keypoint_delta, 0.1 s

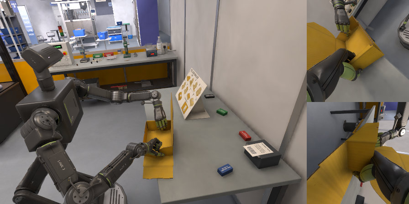R -4 722 733, 76 64 5, -7 1 100, 0, tips 15 35 124, 17 46 124, 7 45 62, -10 43 56, -22 42 51. L -5 723 982, 18 98 -1, 2 1 100, 14, tips 16 -37 122, 21 -66 124, 4 -67 125, -13 -67 121, -27 -66 109. Base. Camera 1530, -4 47 88, 100 8 0

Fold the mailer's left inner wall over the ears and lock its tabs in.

R500507499499500501498500501t513536481i506474485m500499500r500499500l500500500 L500499507500502472501499501t502474488i499516495m500509497r500502499l500502500 B500500500
